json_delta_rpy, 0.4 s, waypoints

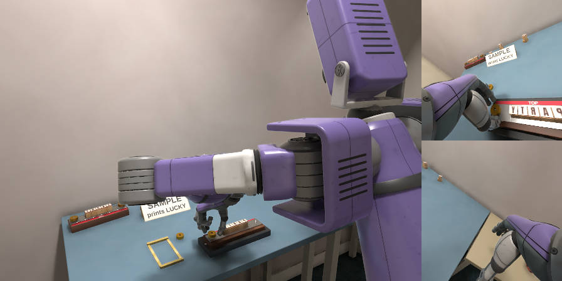R 450 -351 184, 0 0 -100, 100 0 0, 96, tips 15 -12 123, 21 106 124, 4 106 125, -13 107 122. L 401 201 63, 0 -1 -100, -84 -54 0, 31, tips 15 -24 124, 24 -70 125, 7 -69 125, -10 -40 66. Base. Camera -280 579 561, 84 -47 -27, -49 -87 -1

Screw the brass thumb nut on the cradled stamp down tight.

{"right": {"position": {"x": 0.2, "y": 0.0, "z": 0.5}, "rotation": {"roll": 0.1, "pitch": 0.1, "yaw": 0.0}}, "left": {"position": {"x": 0.2, "y": -0.1, "z": -8.4}, "rotation": {"roll": 0.6, "pitch": 0.0, "yaw": 19.1}, "grip": 0.24, "thumb": {"thumb_x": 0.0, "thumb_y": -4.0, "thumb_z": 0.0}, "index": {"index_x": 0.0, "index_y": 5.0, "index_z": 0.0}, "middle": {"middle_x": 0.0, "middle_y": 4.0, "middle_z": 0.0}, "ring": {"ring_x": 0.0, "ring_y": -0.4, "ring_z": -0.8}}, "base": {"forward": 0.3, "left": 0.0, "turn_left": 0.0}}
